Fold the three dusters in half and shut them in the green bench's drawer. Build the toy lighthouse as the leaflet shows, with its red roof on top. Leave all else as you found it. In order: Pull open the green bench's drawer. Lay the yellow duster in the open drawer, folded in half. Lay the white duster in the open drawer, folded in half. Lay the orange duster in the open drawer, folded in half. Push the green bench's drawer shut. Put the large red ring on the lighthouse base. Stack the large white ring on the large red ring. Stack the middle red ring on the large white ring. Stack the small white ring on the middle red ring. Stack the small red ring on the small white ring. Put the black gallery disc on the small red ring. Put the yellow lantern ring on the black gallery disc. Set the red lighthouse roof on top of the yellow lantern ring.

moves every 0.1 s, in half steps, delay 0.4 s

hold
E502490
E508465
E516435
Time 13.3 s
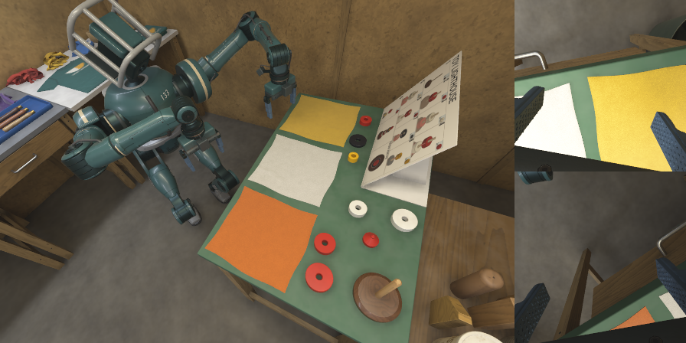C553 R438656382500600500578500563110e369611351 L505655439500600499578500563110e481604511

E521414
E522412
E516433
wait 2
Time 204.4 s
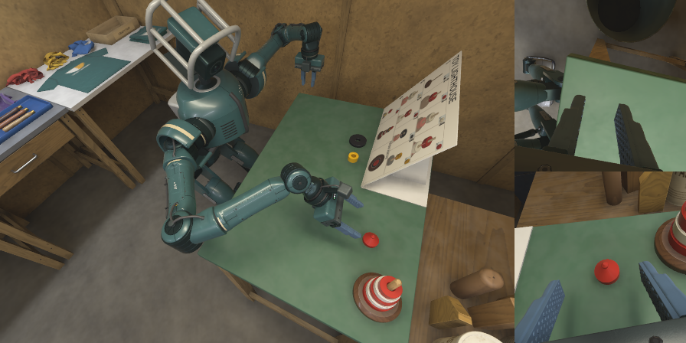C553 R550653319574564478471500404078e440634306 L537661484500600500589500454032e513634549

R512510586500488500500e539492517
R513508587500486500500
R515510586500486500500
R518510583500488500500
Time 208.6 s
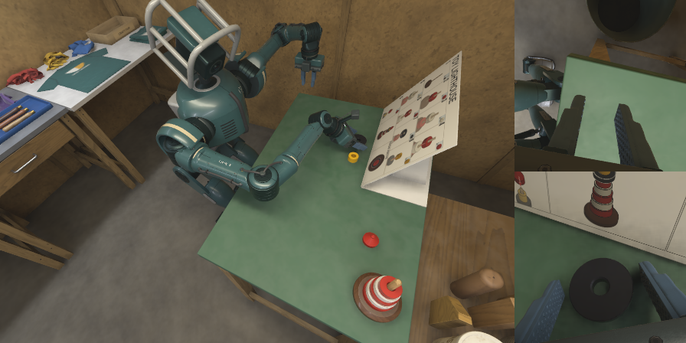C553 R577676410575564514518500402078e488642344 L537661484500600500589500454032e513634549

hold
R500500500500500500493
hold
R501500501500500500493
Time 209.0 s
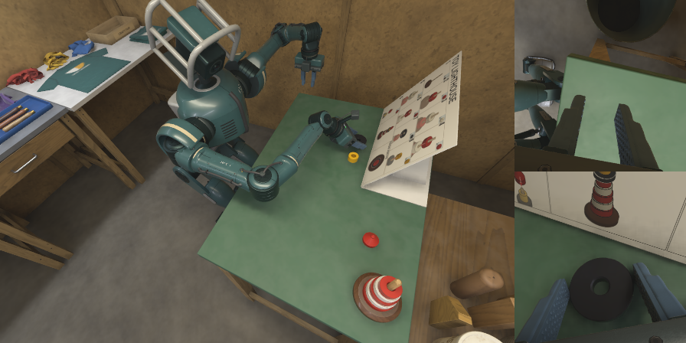C553 R577676410575564515519500402066e488642344 L537661484500600500589500454032e513634549

R501500501500500500504
hold
hold
hold
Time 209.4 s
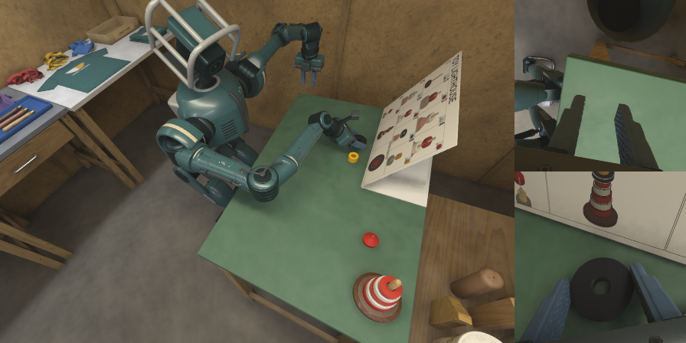C553 R577676410575564514519500402060e488642343 L537661484500600500589500454032e513634549

hold
R500486500
R499470499
R497462497
R496462493
R494464484
R492464475500504500500
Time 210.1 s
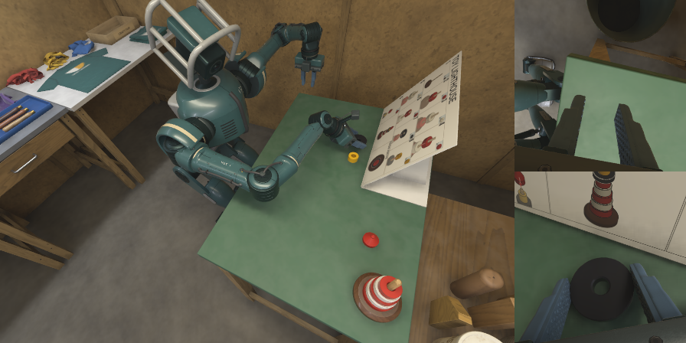C553 R577676410575564514519500402060e488642344 L537661484500600500589500454032e513634549

R488466468500506500500
R484468464500508500500
R482472452500508500500
R478474448500508500500
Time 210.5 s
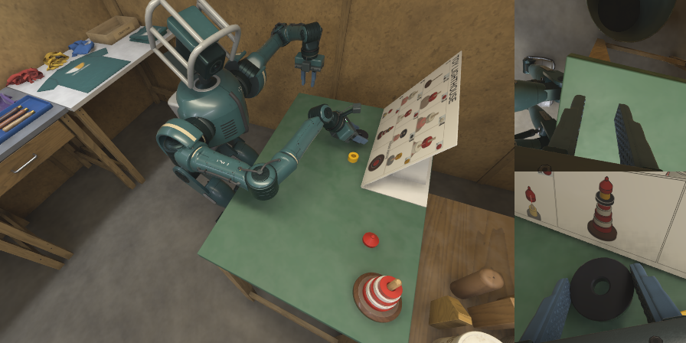C553 R576668408575564514519500402060e487638342 L537661484500600500589500454032e513634549

R477474443499510501500e470478463
R475474442499510501500
R474472438500510500500
R474470435500510500500
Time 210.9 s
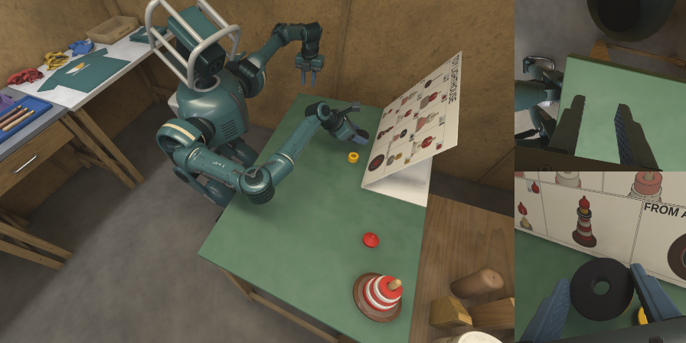C553 R573661400576564511514500401060e483635337 L537661484500600500589500454032e513634549

R473470433500510500500
R472470432500510500500
R470470430500512500500
R472470429500512500500
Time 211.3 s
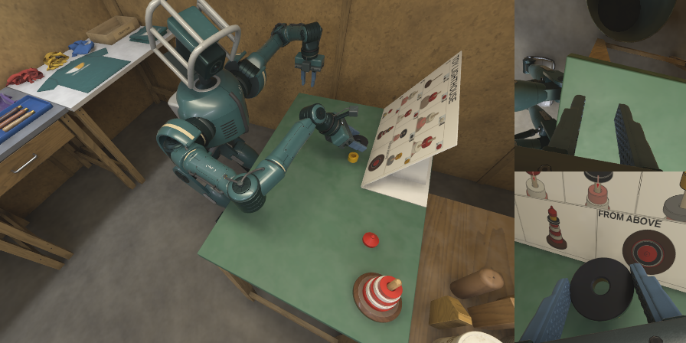C553 R568655388577564505507500400060e477631329 L537661484500600500589500454032e513634549

R473470428501512501500
R476472425501512501500
R484474421500512500500e458484476
R489476419499512501500e464488481
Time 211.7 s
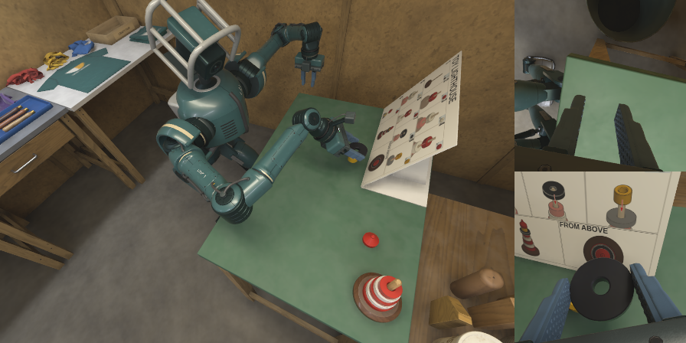C553 R562649373577564499499500400060e468629321 L537661484500600500589500454032e513634549

R495478416499512501500e470496484
R499482415500514500500e475500487
R502482415499514499500e477498489
R502482415500512500500e478496490
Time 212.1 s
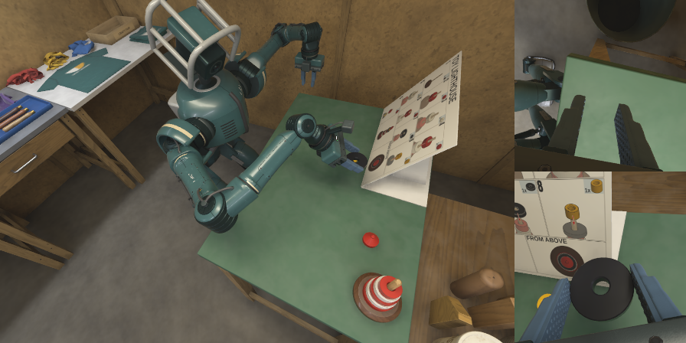C553 R557643357576564493490500400060e459627315 L537661484500600500589500454032e513634549

R501482416500512500500
R501484416500512500500
R502484421499512499500
R502484421500512500500
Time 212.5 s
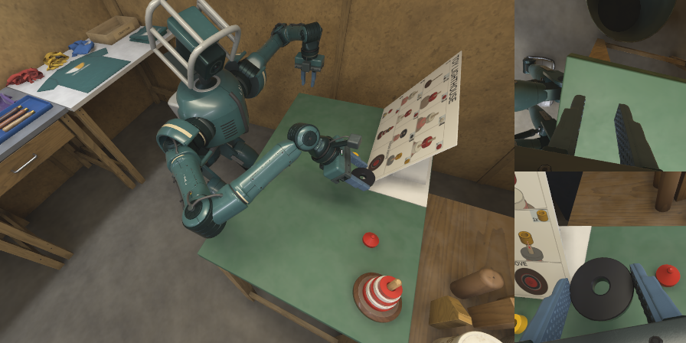C553 R557639339575564485481500402060e453627312 L537661484500600500589500454032e513634549

R500484422500512500500
R500484425500512500500
R500484428499512499500
R501486429499510499500
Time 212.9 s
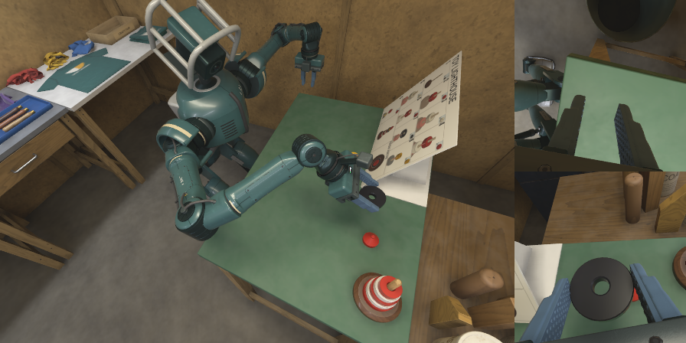C553 R557636324574564480474500404060e450626310 L537661484500600500589500454032e513634549

R501490432500510500500
R500494436500508500500
R498496440500508500500
R497498439500506500500
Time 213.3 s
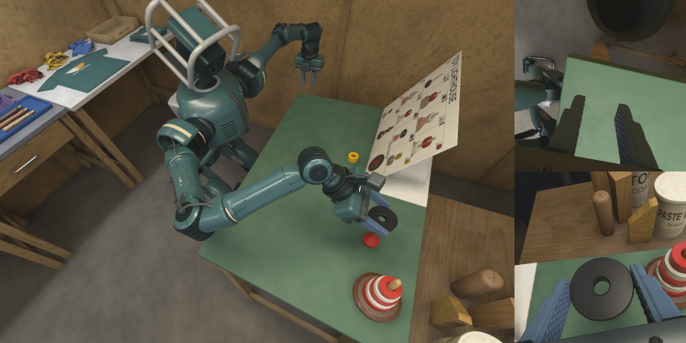C553 R557632308572564474466500406060e449625310 L537661484500600500589500454032e513634549

R498500443499506499500
R497502449499506499500
R497504454
R498504459500504500500
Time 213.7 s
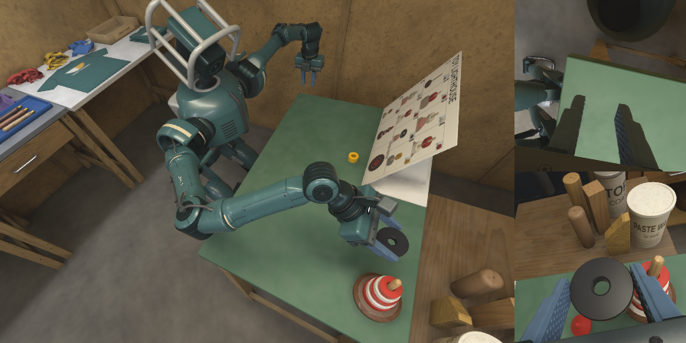C553 R557630294570564469460500408060e450625311 L537661484500600500589500454032e513634549

R499508466
R499512477
R499510487500502500500
hold
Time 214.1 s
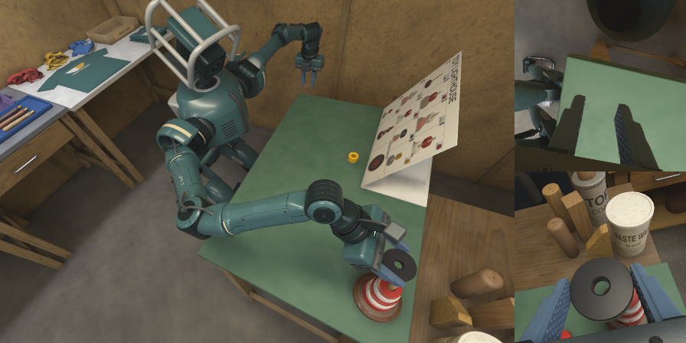C553 R557631281569564466456500410060e451625311 L537661484500600500589500454032e513634549

hold
hold
R501504501
R501508501
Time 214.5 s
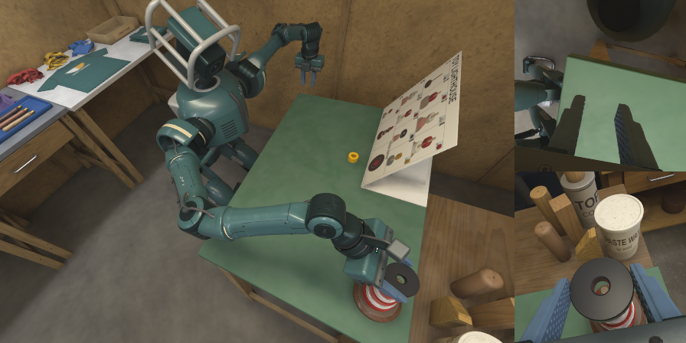C553 R557633276568564465454500411060e451626311 L537661484500600500589500454032e513634549

R500512500
R499516499
R500526500
R500538500
R500544500
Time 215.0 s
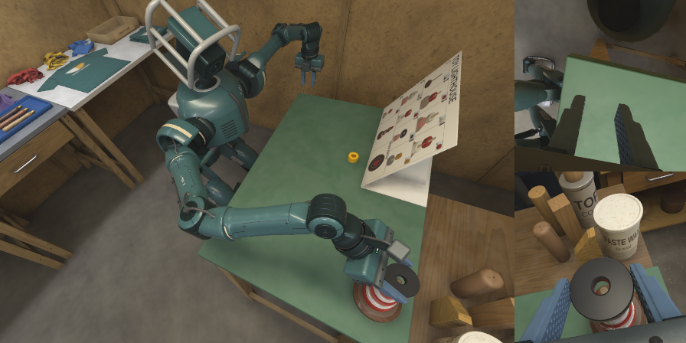C553 R557633276568564465454500411060e451626311 L537661484500600500589500454032e513634549

R500542500
R500530500
R499516499
R499508501
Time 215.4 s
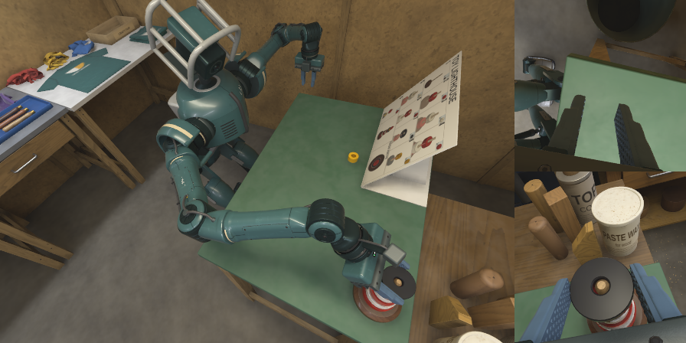C553 R557639276568564465454500411060e450629310 L537661484500600500589500454032e513634549

R500506500
R500504500
hold
hold
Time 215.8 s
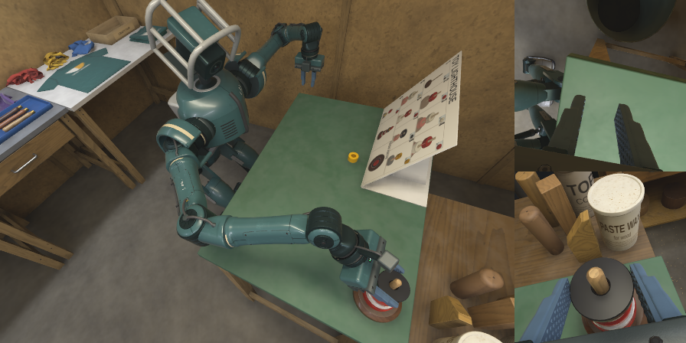C553 R557645276568564465454500411060e449632309 L537661484500600500589500454032e513634549

R500500500500500500514
hold
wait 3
R500498500
hold
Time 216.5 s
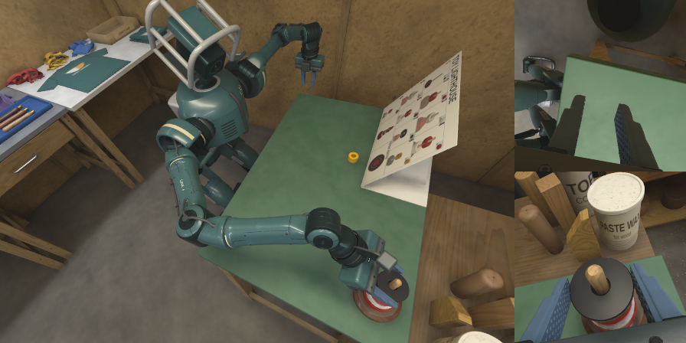C553 R557646276568564465454500411060e448632309 L537661484500600500589500454032e513634549

hold
hold
R487498506500500500493
R474496515
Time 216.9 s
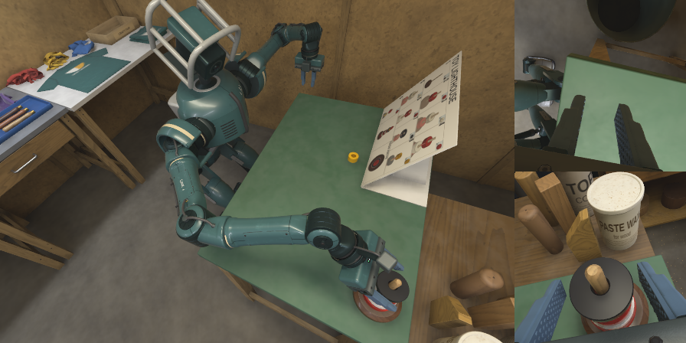C553 R557646276568564465454500411074e448632309 L537661484500600500589500454032e513634549

R462496520e456494486
R462498523501500501493
R466498528501498501500
R472500538500496500493
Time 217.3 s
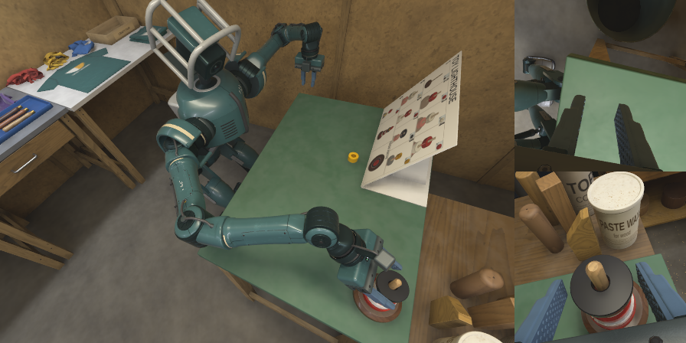C553 R555645277568564465454500411068e447632309 L537661484500600500589500454032e513634549

R480504547500494500500
R490508555500492500500
R500510564500490500500
R506512570501490501500
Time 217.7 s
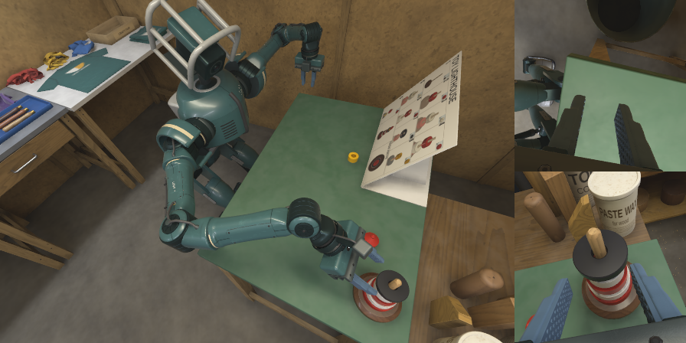C553 R547645282568564465455500411056e439632306 L537661484500600500589500454032e513634549

R508512576501490501500
R508514578500490500500
R509514580500488500500
R509516583500488500500
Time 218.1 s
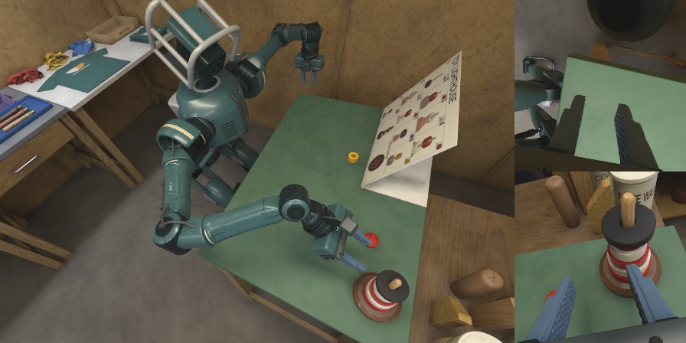C553 R546646294571564469460500408053e435633305 L537661484500600500589500454032e513634549

R510514584500488500500
R509516586500488500500e521496506
R509516586500488500500
R508514587500486500500
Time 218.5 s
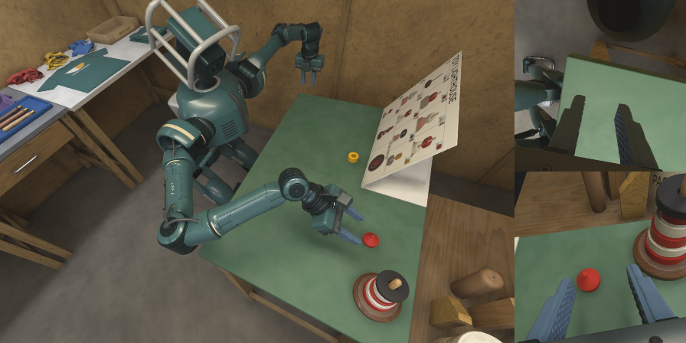C553 R547649311573564475467500406053e437634305 L537661484500600500589500454032e513634549

R508516587501486501500
R509516586501488501500
R513516584500488500500
R518516583500488500500
